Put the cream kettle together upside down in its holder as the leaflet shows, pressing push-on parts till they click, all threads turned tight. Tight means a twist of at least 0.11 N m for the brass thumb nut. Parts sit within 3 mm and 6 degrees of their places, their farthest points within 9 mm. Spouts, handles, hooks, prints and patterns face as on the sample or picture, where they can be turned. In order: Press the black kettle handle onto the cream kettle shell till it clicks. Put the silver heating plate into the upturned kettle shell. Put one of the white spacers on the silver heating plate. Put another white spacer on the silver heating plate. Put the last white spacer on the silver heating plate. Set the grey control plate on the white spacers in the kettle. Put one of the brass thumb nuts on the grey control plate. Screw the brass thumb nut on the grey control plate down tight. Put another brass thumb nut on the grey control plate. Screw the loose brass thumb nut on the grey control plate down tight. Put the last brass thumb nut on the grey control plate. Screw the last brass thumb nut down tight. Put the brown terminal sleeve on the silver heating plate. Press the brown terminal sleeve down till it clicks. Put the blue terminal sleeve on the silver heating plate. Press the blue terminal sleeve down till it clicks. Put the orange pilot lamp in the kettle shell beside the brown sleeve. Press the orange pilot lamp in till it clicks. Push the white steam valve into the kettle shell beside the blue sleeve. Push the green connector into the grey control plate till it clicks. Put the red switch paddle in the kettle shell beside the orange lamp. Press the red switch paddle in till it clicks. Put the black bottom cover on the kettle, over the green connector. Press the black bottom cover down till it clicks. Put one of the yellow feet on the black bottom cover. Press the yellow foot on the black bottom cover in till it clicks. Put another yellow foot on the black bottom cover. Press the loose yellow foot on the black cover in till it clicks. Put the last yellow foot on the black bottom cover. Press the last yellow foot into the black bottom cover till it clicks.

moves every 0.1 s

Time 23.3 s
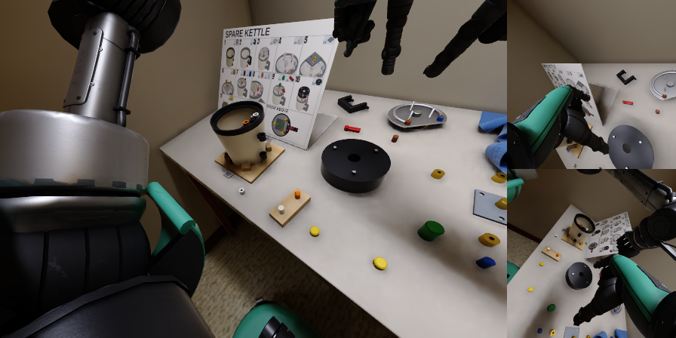C545 R551524291500600500439500579072t515488623i515606624m506544574r490540567l479539560e603517209 L543533341498600500521500402066t515509624i515399625m506456574r490460566l479461560e463493321 E544534

L530535532
L531534533
L532533534
L532533534501500499500e531517497
L531533534
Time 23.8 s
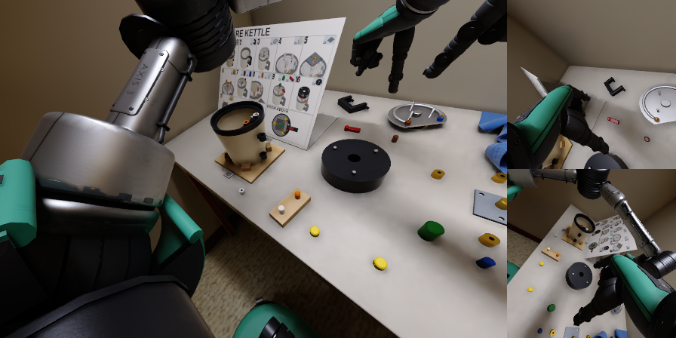C545 R552524291500600500439500579072t515488623i515606624m506544574r490540567l479539560e603517209 L559551358498600500522500403066t515509624i515399625m506456574r490460566l479461560e479503322 E544534

L531532534
L530532535
L524531538
L514529542
L498523543
